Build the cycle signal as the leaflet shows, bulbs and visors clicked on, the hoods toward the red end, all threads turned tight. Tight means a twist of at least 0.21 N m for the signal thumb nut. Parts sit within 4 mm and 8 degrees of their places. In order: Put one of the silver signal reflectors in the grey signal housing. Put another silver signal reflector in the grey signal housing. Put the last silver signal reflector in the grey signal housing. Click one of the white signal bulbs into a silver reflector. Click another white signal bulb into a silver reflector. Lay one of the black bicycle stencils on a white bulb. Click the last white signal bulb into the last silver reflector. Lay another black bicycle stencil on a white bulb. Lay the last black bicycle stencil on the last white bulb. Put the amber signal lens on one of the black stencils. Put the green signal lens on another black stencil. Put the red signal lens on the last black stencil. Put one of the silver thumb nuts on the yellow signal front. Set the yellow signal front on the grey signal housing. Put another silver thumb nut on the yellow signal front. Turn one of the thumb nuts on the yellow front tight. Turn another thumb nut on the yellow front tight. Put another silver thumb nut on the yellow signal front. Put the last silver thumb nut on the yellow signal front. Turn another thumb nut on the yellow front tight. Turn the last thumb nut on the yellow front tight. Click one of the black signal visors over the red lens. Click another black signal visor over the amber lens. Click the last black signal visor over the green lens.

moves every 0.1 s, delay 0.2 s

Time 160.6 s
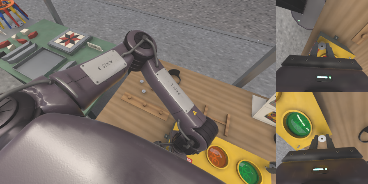C558 R643656249500600500579500561026e620550188 L537658269500600500507500600025e497558322

hold
hold
hold
hold
L499501499
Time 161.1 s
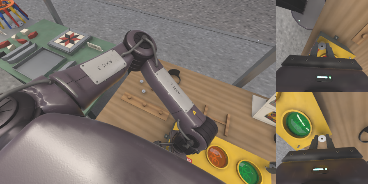C558 R643656248500600500579500561026e620550188 L537658269500600500506500600025e497558322

L499502499
L498502499
L498502499
hold
hold
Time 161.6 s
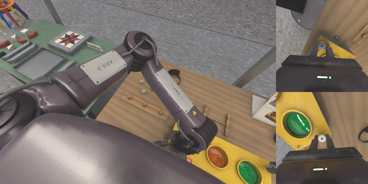C558 R643657248500600500579500561026e620550188 L537658269500600500507500600025e497558322

L498501499
L498502499
L498502499
hold
